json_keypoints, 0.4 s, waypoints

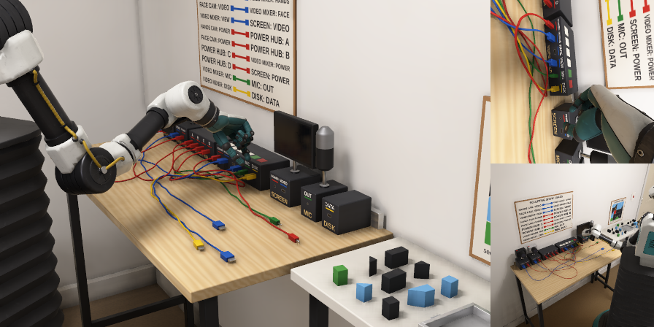R 527 -399 113, 8 -56 -83, 99 12 1, 12, tips 16 28 124, 15 66 125, 7 43 74, -10 40 66, -21 39 60. Base. Camera -801 -1184 600, 82 48 -31, 50 -87 -3
{"arm": {"points": [518.0, -332.0, 212.0, 511.4, -400.9, 112.7, 543.0, -396.9, 113.0], "thumb": [15.5, 27.8, 124.1], "index": [15.1, 65.9, 124.9], "middle": [6.7, 43.5, 73.6], "ring": [-9.7, 40.2, 65.8], "little": [-21.2, 39.2, 59.6]}, "base": [0.0, 0.0, 0.000]}

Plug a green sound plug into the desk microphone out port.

{"arm": {"points": [487.7, -426.1, 195.0, 450.7, -485.1, 95.9, 480.9, -495.8, 96.2], "thumb": [15.3, 28.3, 124.3], "index": [14.7, 65.2, 124.8], "middle": [6.7, 43.6, 73.8], "ring": [-9.7, 40.1, 65.6], "little": [-20.9, 39.2, 59.7]}, "base": [0.0, -0.1, 0.000]}
